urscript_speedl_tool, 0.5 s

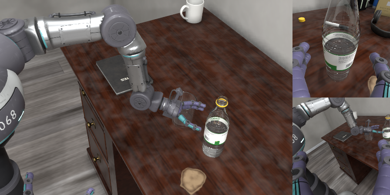R -136 468 299, 16 12 98, 95 23 -19, 83, tips 0 -50 96, 8 49 97, -8 49 97. L 149 698 672, 94 27 -22, -23 0 -97, 74, tips 0 42 97, 8 -44 98, -8 -44 98. Camera 829, 0 68 73, 100 0 0

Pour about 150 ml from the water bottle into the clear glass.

speedl(in_tool([0.000, 0.000, 0.000, 0.00, 0.00, 0.00]), a=5) # right
rq_move(0) # right
set_thumb([0.000, 0.000, 0.000]) # right
set_index([0.000, 0.000, 0.000]) # right
set_middle([0.000, 0.000, 0.000]) # right
speedl(in_tool([-0.029, 0.000, 0.110, 0.00, 0.00, 0.00]), a=5) # left
rq_move(8) # left
set_thumb([0.000, 0.028, -0.005]) # left
set_index([0.000, -0.018, -0.007]) # left
set_middle([0.000, -0.018, -0.007]) # left
